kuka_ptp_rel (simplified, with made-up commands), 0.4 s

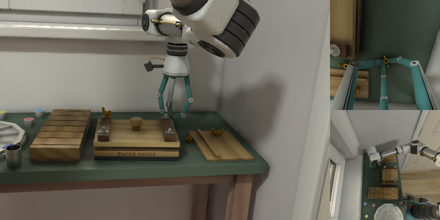R joints 43 46 -50 85 59 -88 40, 592 -385 14, 0 0 -100, 98 -22 0, 10, tips 0 -11 197, 15 9 199, -2 -5 197. Torso joints 403. Base. Camera -451 -380 380, 95 2 -30, 4 -100 5

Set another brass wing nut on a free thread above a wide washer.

PTP_REL {A1 -0.11, A2 1.64, A3 1.03, A4 2.87, A5 0.94, A6 -1.68, A7 0.84}
GRIP(0.0)
SET_middle({middle_x 0.1, middle_y 1.1, middle_z -0.7})
